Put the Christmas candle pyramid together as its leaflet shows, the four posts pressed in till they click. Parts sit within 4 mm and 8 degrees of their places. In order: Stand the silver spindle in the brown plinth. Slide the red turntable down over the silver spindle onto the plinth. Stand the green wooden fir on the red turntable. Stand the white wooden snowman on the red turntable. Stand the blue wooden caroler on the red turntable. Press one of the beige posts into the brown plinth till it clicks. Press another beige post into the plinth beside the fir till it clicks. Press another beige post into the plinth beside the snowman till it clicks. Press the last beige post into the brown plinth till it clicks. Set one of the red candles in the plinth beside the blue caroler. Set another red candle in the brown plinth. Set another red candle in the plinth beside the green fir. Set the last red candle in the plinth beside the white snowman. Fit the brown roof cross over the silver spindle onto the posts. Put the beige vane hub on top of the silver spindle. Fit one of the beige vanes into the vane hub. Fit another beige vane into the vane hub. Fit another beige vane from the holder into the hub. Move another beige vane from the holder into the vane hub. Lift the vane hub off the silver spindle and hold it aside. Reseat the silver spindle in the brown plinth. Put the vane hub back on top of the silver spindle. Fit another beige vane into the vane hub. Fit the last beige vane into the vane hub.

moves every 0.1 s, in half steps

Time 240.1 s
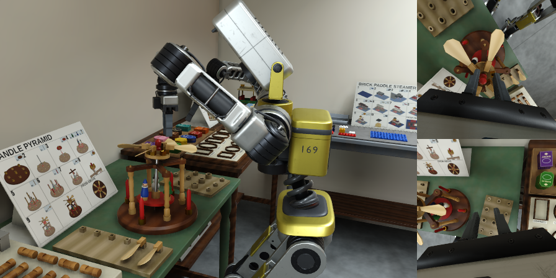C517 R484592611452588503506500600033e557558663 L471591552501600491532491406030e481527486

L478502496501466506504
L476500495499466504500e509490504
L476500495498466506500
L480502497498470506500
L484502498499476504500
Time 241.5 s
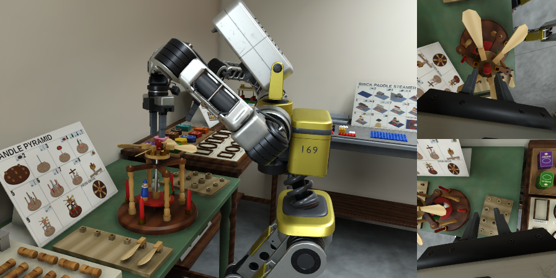C517 R484592611452588503506500600033e557558663 L463591550498599490565494425037e483524487

L503508500498500503500
L503516500498502506500
L501526498498502506500
L501532496499502504500
L501530496
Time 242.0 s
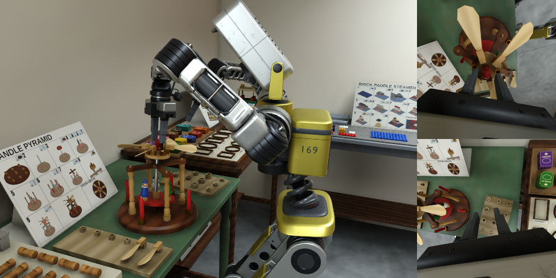C517 R484592611452588503506500600033e557558663 L464597550494599489565495424037e483525488

L500520497499500502500
L498510499
L500504500
hold
L500500500500500500463
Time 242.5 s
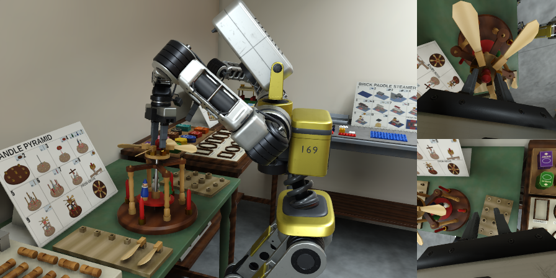C517 R484592611452588503506500600033e557558663 L464600549493599488565495424037e483525488

hold
hold
hold
hold
L500498500502500497500
L500496500504500495500
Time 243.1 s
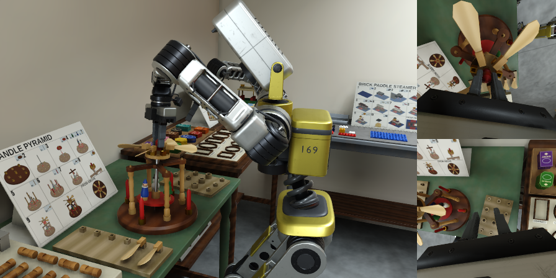C517 R484592611452588503506500600033e557558663 L464600549494599488565495424019e482526488

L500490500
L500482503501500498500
L500476503
L500474503
L502476501
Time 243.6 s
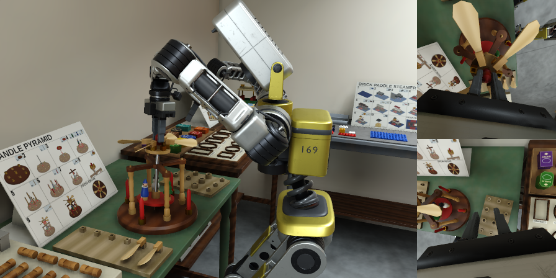C517 R484592611452588503506500600033e557558663 L464595550496599490565495424019e483525487

L502480501
hold
hold
hold
hold
hold
